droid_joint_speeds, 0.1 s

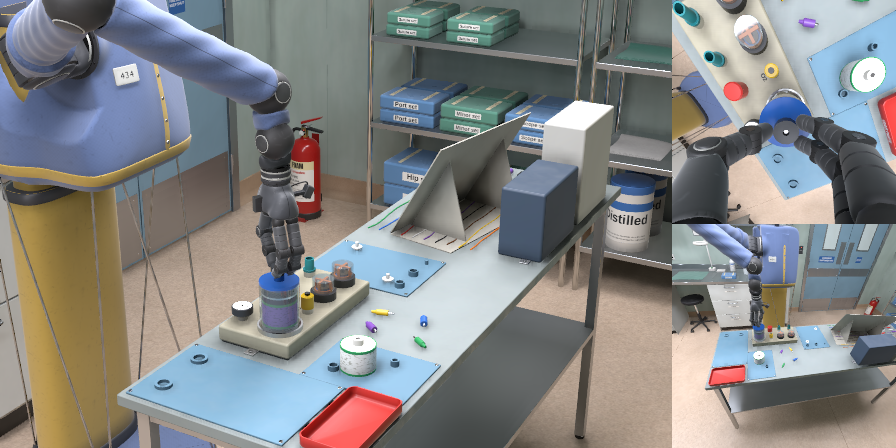R joints 120 36 -134 119 -57 9 -162, 664 -215 148, -1 0 -100, 86 -51 -1, 28, tips 0 -26 176, 15 25 178, -15 25 178. Torso joints 804. Base. Camera 1766 -1876 1052, -46 80 -38, 87 50 0

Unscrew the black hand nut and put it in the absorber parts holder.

[-0.17, 0.12, 0.28, -0.02, -0.23, -0.06, 1.53, 0.79, 0.000, 0.000, 0.000, 0.000, 0.000, 0.000, 0.000, 0.000, 0.000, -0.003, 0.000, 0.000, 0.00]
